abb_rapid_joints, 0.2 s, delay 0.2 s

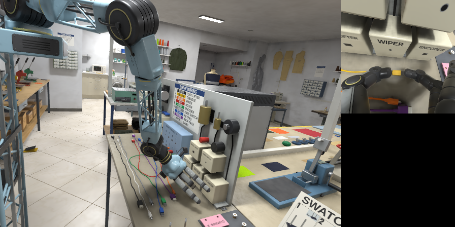R joints 54 91 22 95 -18 -38 45, 695 -318 48, 69 -11 -72, -1 -99 14, 28, tips 0 -27 158, 30 125 157, 0 24 160, -30 125 157. Torso joints 948. Base. Camera 230 -982 565, 43 87 -24, 90 -41 11
MoveAbsJ [53.7,91.4,21.8,94.5,-18.4,-37.7,45.0], vmax, fine, tool0;
g_MoveTo 28.0;
Set_thumb [0.0,-26.9,158.1];
Set_index [30.3,124.9,156.7];
Set_middle [0.0,24.4,160.4];
Set_ring [-30.3,124.6,157.0];
Set_torso [948.3];
Set_base [0.0,0.0,0.0];

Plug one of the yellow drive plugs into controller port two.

MoveAbsJ [53.2,95.0,21.9,89.9,-19.6,-36.7,45.4], vmax, fine, tool0;
g_MoveTo 27.9;
Set_thumb [0.0,-27.7,158.2];
Set_index [30.3,125.1,156.5];
Set_middle [0.0,25.1,160.5];
Set_ring [-30.3,125.1,157.2];
Set_base [0.1,0.0,0.0];
